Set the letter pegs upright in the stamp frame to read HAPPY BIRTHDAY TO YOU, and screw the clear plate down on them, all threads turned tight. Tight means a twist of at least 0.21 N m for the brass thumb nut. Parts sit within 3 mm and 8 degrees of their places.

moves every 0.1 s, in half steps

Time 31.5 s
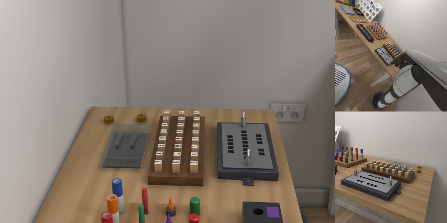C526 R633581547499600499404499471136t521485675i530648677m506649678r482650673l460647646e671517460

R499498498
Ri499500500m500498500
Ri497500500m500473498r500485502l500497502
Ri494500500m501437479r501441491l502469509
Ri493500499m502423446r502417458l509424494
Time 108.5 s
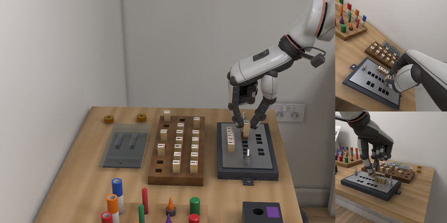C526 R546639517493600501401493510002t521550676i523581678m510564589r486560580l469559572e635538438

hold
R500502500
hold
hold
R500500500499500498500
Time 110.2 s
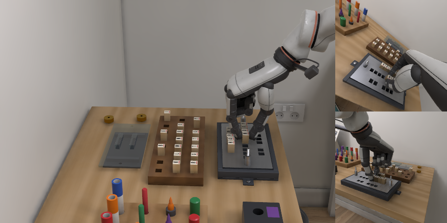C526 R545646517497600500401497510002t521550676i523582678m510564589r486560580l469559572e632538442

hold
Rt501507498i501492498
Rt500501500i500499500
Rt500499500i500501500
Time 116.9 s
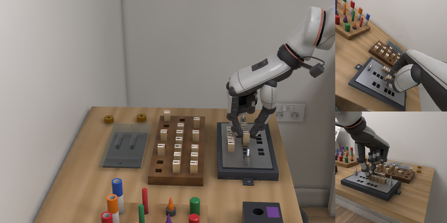C526 R545643512495600501401495509001t521551676i523583678m510564589r486560579l469560572e636538437

R500510500
R500510500
R499510498
R502508499
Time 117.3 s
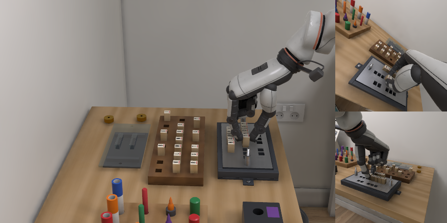C526 R545645512495600501401495510001t521551676i523583678m510564589r486560579l469560572e635538438

R502506499
hold
hold
hold
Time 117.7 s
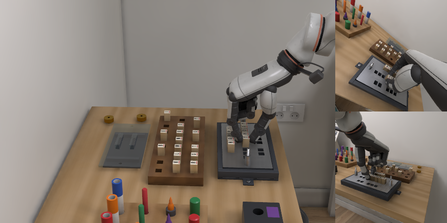C526 R545646512495600501401495510001t521551676i522583678m510564589r486560579l469560572e635538438

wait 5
Rt501505499i501494499
Rt500501500i500499500
Rt500499500i500501500
R500500500t500498500i500501500
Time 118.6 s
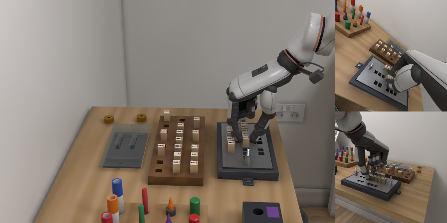C526 R545646512495600501401495510002t521551676i522585678m510564589r486560579l469560572e635538438

Rt500498500i500502500
Rt500498500
hold
Ri499502500
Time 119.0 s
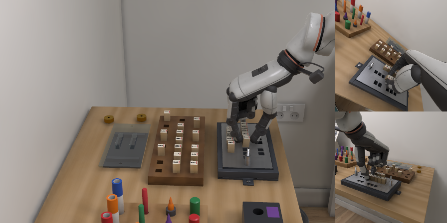C526 R545646512495600501401495509006t521548676i523585678m510564589r486560579l469560572e635538438

hold
hold
Ri499503500r501500500l499500500
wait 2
Ri499504500
Rr499500500l501500500
R499492498
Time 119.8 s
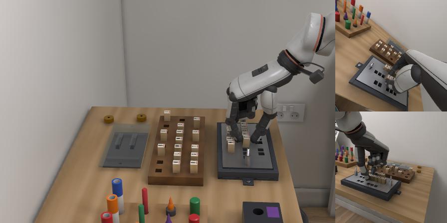C526 R546646512495600501401495509006t521548676i522586677m510564589r486560579l468560572e635538438

R499480498i499504501
R496466498
R490456492t500499500i500499501m500499503r500499502l501499502
R475460478t500498500r500497504l501498505
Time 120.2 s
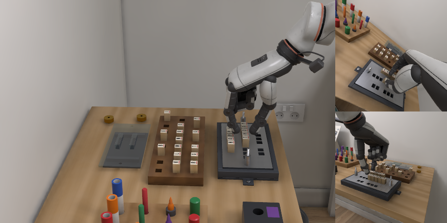C526 R544638511495600501401495510008t521548676i522589678m510563590r486559581l468559573e637538436

R453472461m499498510r500498508l502497507
R435488446498500501500m499499506l501499504
R426496440t500499501m500497507r500499504l500500502
R424498436m500498506r500500503l500500502
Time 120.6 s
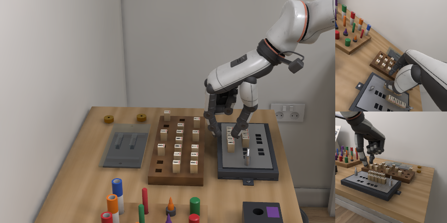C526 R530636499496600500401496510008t521546677i522589678m509560598r486557588l469557579e638538436

R423500434r500500503
R428506439500500504500r500500503l501500502
R437514447m500501502r500500503l501500502
R456524461m500501502r500500503l500500502
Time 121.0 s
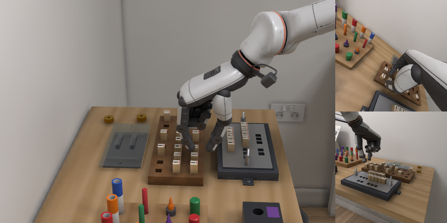C526 R515638487495600501401495510008t521545677i522588678m509560603r486557592l469557582e635538440

R476536480l500500502
R492542491m499501502l500499502
R499534498m499502502r500500501l501499501
R502520499l501499501
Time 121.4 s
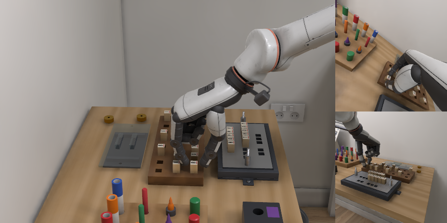C526 R513646485495600500401495510008t521545677i522588678m509562605r486557594l469556584e631538443

hold
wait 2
R500500500
Rt500506500i501494500
hold
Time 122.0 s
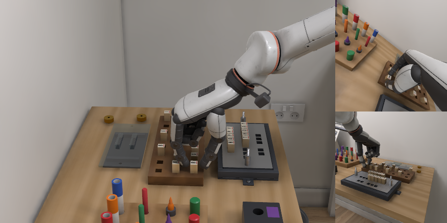C526 R513646485494600500401494510007t521547677i522587679m508562606r486557594l470555584e631538443

Rt500507500i501494500
Rt501502499i501497499
Rt501507498i500493498m500500498r500500498l500500499
Rt501511496i501489496m501499495r500500496l501500496
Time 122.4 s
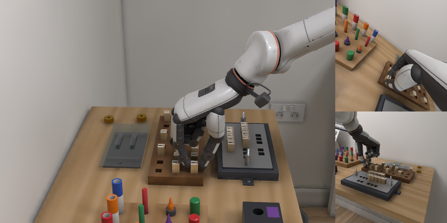C526 R513646485494600500401494510002t521550677i523583679m508562605r486557594l470555584e631538443

Rt501514496i501487496r500500496
Rm500500495r500500496l501501496
R502492499i502487496m500500495r500500496l501501496
R500480500r500500496
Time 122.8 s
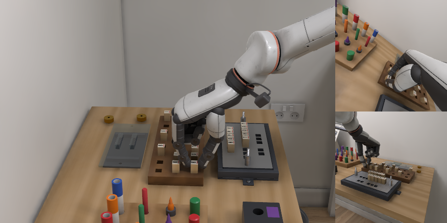C526 R513646485494600500401494510000t521551677i522582678m509562599r486557588l470556579e631538442

R501462502m500500496r500501496l500501497
R504446502m500500496r500501496l500501497
R515446510
R531458521t502514496m500500496r499501496l500501497
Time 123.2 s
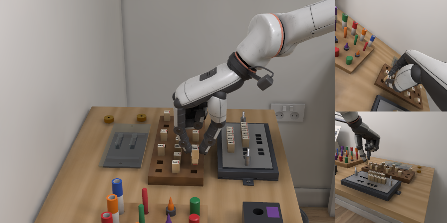C526 R514636486494600501401494510001t521550677i522582678m509562594r486558583l470558575e636538440

R551478534
R568492547m500501496r499502498l500501498
R578498556
R585500559m500501498r500502499l500501499
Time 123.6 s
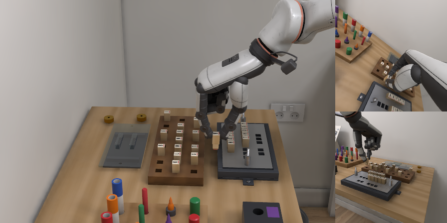C526 R525633494493600500401493510001t521550677i522582678m509563591r486559581l469559573e641538435

R581502556
R572506550
R556514539
R532528523
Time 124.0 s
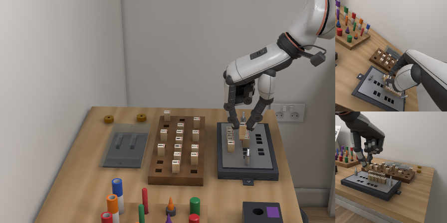C526 R542633506492600500401492510001t521550677i522582678m509564589r486560580l469560572e641539431

R512534509
R504532502
R502518499
R500508500
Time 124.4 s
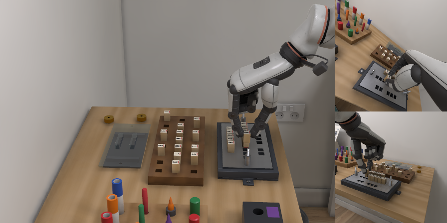C526 R545640508494600500401494510001t521550677i522582678m509564589r486560580l469560572e639538433

hold
hold
hold
R500502500
R500506500
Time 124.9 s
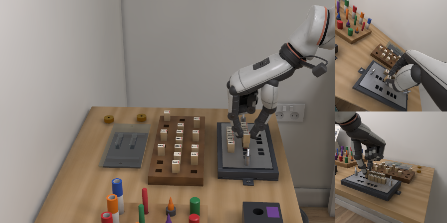C526 R545640508494600501401494510001t521550677i522582678m509564589r486560580l469560572e639538433

R500508500
R500510500
R500510500
R499510498
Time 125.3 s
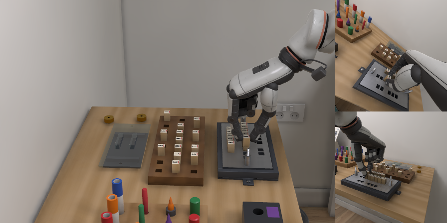C526 R545643508494600500401494510001t521550677i522582678m509564589r486560580l469560572e638538434

R499508498
R500510500
R500510500
R500510500
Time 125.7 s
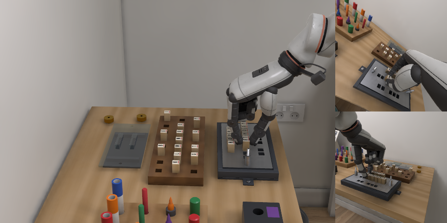C526 R544645508494600500401494510001t521550677i522582678m509564589r486560580l469560572e637538435

R502506499
hold
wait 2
Rt500507498i501493498
Rt499500500i500499500
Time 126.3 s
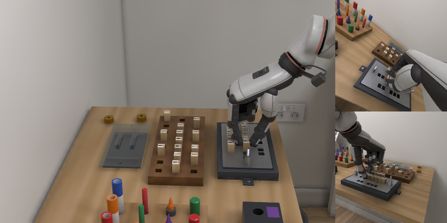C526 R545645508494600501401494510002t521550677i522582678m509564589r486560580l469560572e637538435

Rt500499500i500501500
Rt500498500i500502500
Ri500502500
Rt500498500i499503500
